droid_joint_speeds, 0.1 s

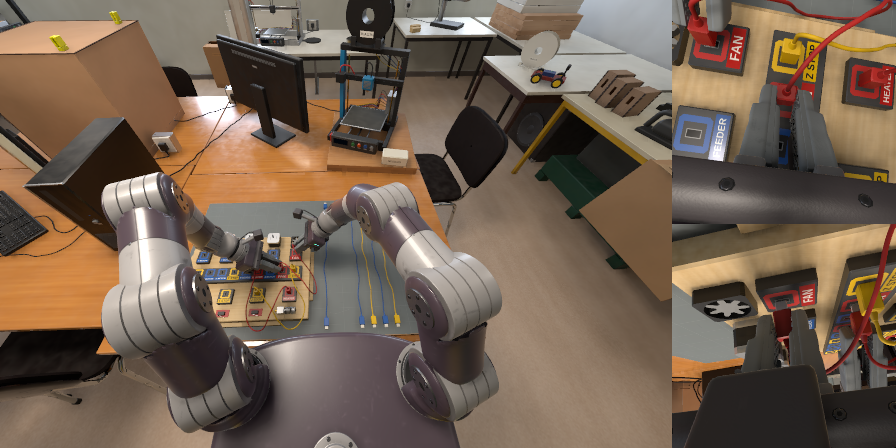R joints -22 30 49 65 66 41 58, 459 113 83, -1 63 -77, -100 0 1, 14. L joints 23 27 38 96 -128 -50 -158, 389 180 81, 1 -65 -76, -100 0 -1, 14. Torso joints 626. Base. Camera 18 -1 765, 62 -2 -79, -3 -100 0

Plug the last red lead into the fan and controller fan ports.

[0.00, 0.09, 0.00, -0.06, 0.02, -0.01, -0.03, 1.00, 0.00, 0.08, 0.01, -0.06, 0.02, 0.02, -0.03, 1.00, -0.001, 0.000, 0.000, 0.00]
